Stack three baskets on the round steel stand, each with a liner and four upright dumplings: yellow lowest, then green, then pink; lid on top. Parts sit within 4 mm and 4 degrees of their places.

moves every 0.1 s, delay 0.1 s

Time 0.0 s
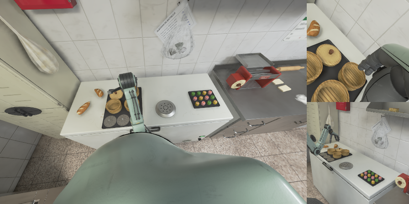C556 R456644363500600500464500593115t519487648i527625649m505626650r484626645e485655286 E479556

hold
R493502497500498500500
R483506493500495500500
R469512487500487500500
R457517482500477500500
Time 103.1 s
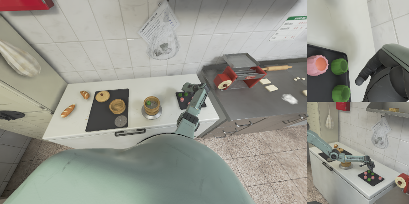C556 R586700411529589536421500562024t519526648i520586650m508552589r487548580e550631305 E526556

R500513501
hold
R499500499
hold
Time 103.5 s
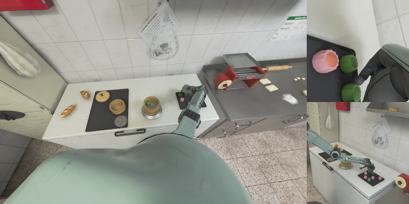C556 R586704412529588537422500562025t519526648i519587650m508552589r487548580e551630306 E526556

hold
hold
Rt500503500i500496500
Rt500505500i501494500
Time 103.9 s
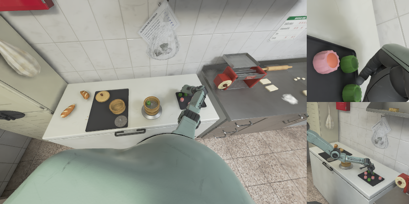C556 R586705411529588537422500562025t519526648i519587650m508552589r487548580e550630305 E526556

hold
Rt500504500i501494500
Rt500503500i500495500
Rt500503500i500495500
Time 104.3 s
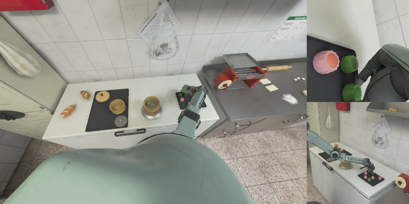C556 R586704411529588537422500562016t520531648i520579651m508552589r487548580e550630306 E526556

Rt500501500i500497499
Rt500503499i501496498m500500497r500500497
R501497500t500506499i501494499m500500496r500500496
R500491500
R497482499m500500496r500500497
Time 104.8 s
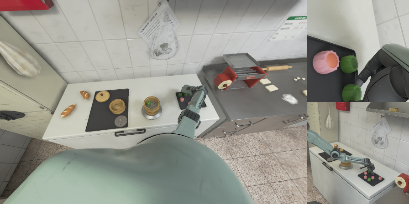C556 R586704411529588537421500562015t520531648i521578650m508552587r487548577e550630305 E526556

R492474497r500501497
R487471494500499499500
R480473490m500500498r500501498
R473477487500499500500
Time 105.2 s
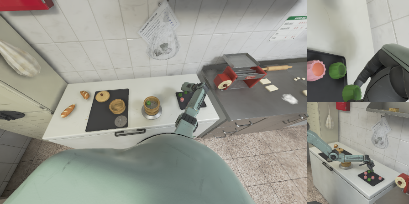C556 R583694410529588537421501561014t519532648i521577650m508552583r487549573e547636301 E526556

R469480486
R462482483500499501500
R456484480499498501500
R450485478499498500500
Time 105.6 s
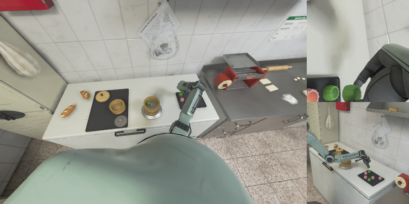C556 R569684403529588538420500561013t519532648i521577650m508552582r486550572e538646293 E526556

R448486477500498500500
R448487476
R448486476499498501500
R448486476499498501500
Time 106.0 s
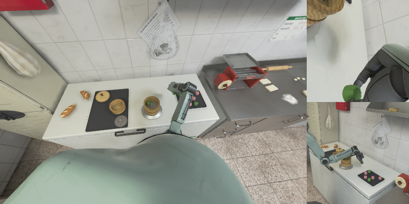C556 R547677393528588539419500559013t519532648i521577650m508552582r486550572e526655283 E526556

R448487476500498500500
R447487476500498500500
R448487477499498501500
R451490478
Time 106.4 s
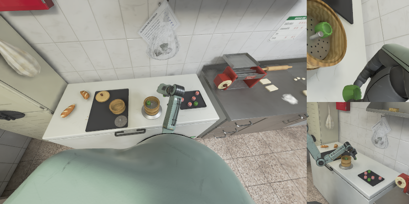C556 R524671383527588539417501556013t519533648i521577650m508552582r486550572e516660274 E526556

R457494481
R469503486500499500500
R482510492
R492508496
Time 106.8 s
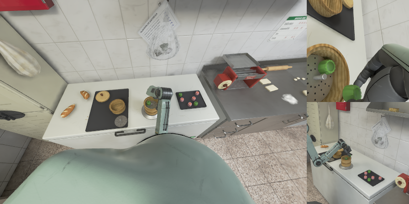C556 R505669374527588539417501555013t519533648i521577650m508552582r486550572e510663267 E526556

R498503499
hold
Rt501504499
R500501500
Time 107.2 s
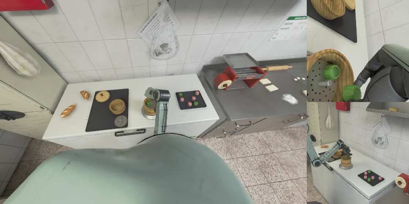C556 R503671373526588539417501555013t519533648i521577650m508552582r486550572e510663265 E526556

R500509500
R500517500
R499523501
R499527500
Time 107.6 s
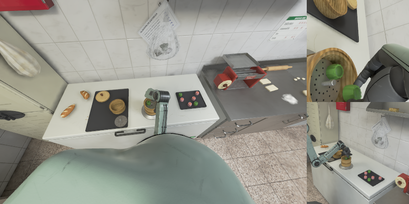C556 R503675374526588539416501555012t520533648i521577650m508552582r486550572e509664263 E526556

R500523500
R500515500
R500507499
R500502499
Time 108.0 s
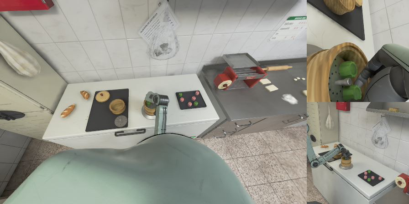C556 R503684374526588539416501555012t520533648i521577650m508552582r486550572e509664259 E526556

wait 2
Rt500502500i500498500
Rt500499500i501500500
Ri500501500
Rt500499500
Rt500499500i499501500
Rt500499500i499501500
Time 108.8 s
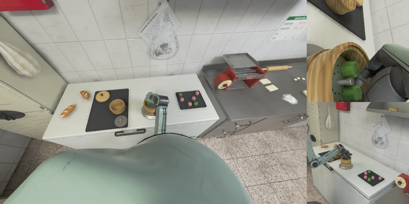C556 R503685374526588539416500555015t520531648i521578651m508552582r486550572e509664259 E526556

Rt500495500i499506500
Rt500494500i499508499m500500503r500499504
Ri499506499r500499505
Rt500498500r500499506
R500496500t500501500m500500503
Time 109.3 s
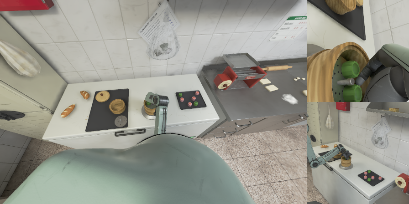C556 R503685374526588539416500555024t519526648i520585650m508552584r487548576e509664259 E526556

R500490500
R500479501m499500503r500500501
R501466501499501501500m499500503
R506457504496507503500i500499500
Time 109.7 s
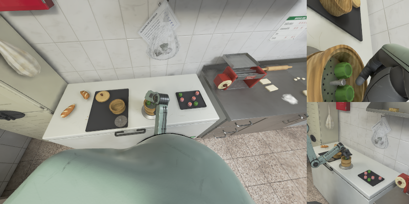C556 R503678374526588539417500555023t520527648i519586650m508552587r487548579e509664261 E526556

R514455509492515506500
R524462514490522509500m500501501
R537477519489526511500
R544492522490528513500
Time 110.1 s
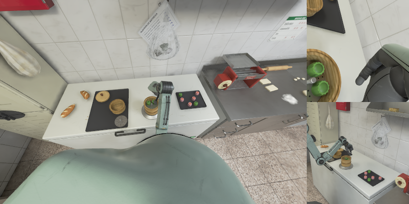C556 R511661377524595522433500574023t520527648i520586650m508552589r487548579e512660276 E526556

R547503523491529514500
R547511522493528515500
R546516521495528515500
R545520519497528516500
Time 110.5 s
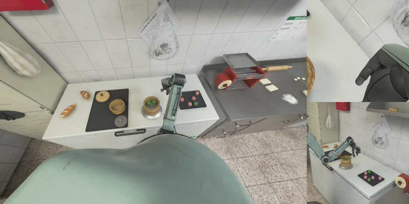C556 R531664386506600502471500596023t520527648i520586650m508553589r487548579e520654288 E526556

R544523518499528516500
R544526517501529516500
R544527517503529515500
R543527516505529515500
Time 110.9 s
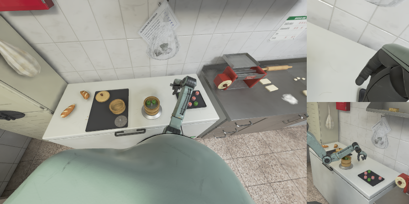C556 R549674394481598502514501599023t520527648i520586650m508553589r487548579e528651290 E526556

R542528515506529515500
R541529514507527513500
R540530515508523511500
R532529512507517507500
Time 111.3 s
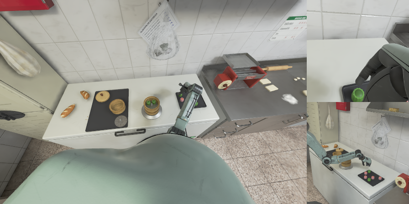C556 R567685402464591521553501585023t520527648i520586650m508553589r487548579e534650288 E526556

R520526508
R510518504
R503508501501501499500
R500502500
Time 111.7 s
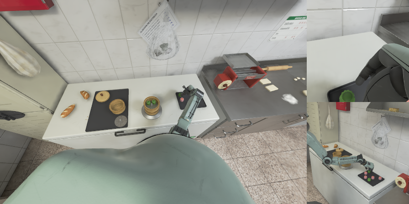C556 R575694405462588529561500579023t520527648i520586650m508553589r487548579e537649289 E526556

hold
hold
R495509507499500499500t500498500i500502500
R491518513
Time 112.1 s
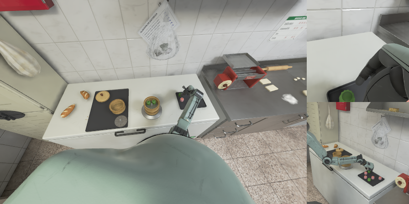C556 R574696407463588529562500579023t520527648i520586650m508553589r487548579e536649290 E526556

R493523510i500501500
R496522504
R499513501
hold
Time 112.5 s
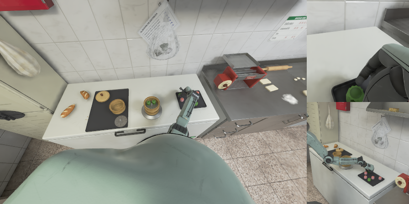C556 R572705409463588529562500579026t519525648i520587650m508553589r487548579e536647292 E526556

hold
hold
Rt500501500i500499500
Rt500505500i500496500
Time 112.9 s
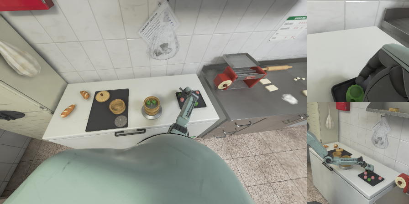C556 R573704410463588529562500579026t519525648i520587650m508553589r487548579e536647292 E526556

hold
Ri500496500
Rt500503500i500496500
Rt500503500i500496500
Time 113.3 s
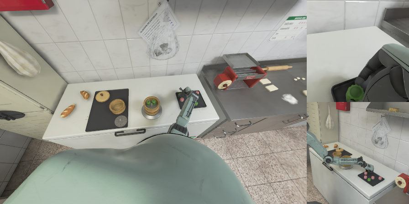C556 R572704410463588529562500579018t520530648i520583650m508553589r487548579e536647292 E526556

Rt500503500i500496500
Rt500503500i500496500
Rt500501500i500499500
Rt500503499i500496499m500500498r500500498
Rm500500496r500500496
Rt500505499i501495499
Rm500500496r500500496
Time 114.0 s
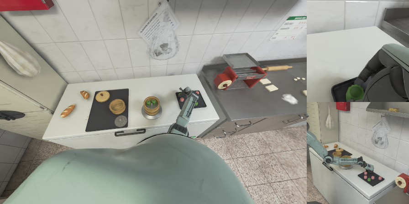C556 R572704410463588529562500579015t520532648i520579650m508553587r487548577e536647292 E526556

Rm500500496r500501497
hold
R500499500m500500498r500501498
R500495500e500495500
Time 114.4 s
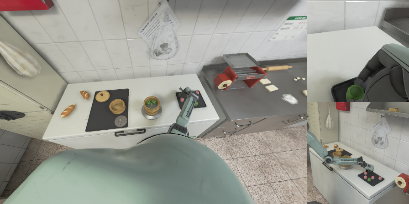C556 R572704410463588529562500579014t520533648i521579650m508553582r487549573e536647292 E526556

R500488500e500488500
R500480500e500482500
R500475500e500480500
R500475500e500480500
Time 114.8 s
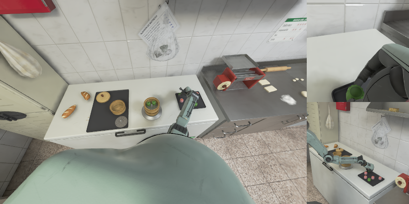C556 R572704410463588529562500579013t520533648i521579650m508553582r487550572e536647292 E526556

R500478500e500480500
R500481500e500480500
R500481500e500480500
R500483500e500480500
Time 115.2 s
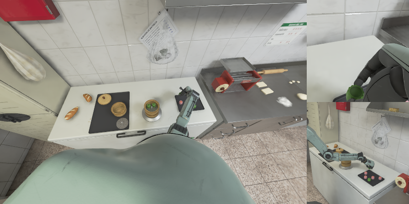C556 R572703410463588529562500579013t520533648i521579650m508553582r487550572e536648292 E526556

R500490499e500483500
hold
R500500500
hold
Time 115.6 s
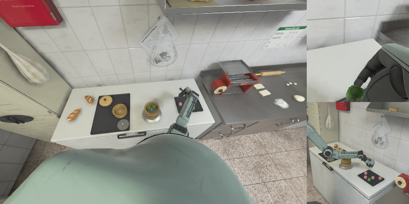C556 R573705410463588529562500579013t520534648i521578650m508553582r487550572e536648292 E526556

hold
hold
R497489497500498500500
R491479494500495500500
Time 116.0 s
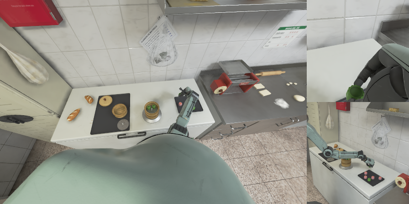C556 R572704409463588529562500579013t520534648i521578650m508553582r487550572e536647292 E526556

R478476487500487500500t502503500m500500499
R465479479500477500500
R458484474500471500500
R454490472500468501500
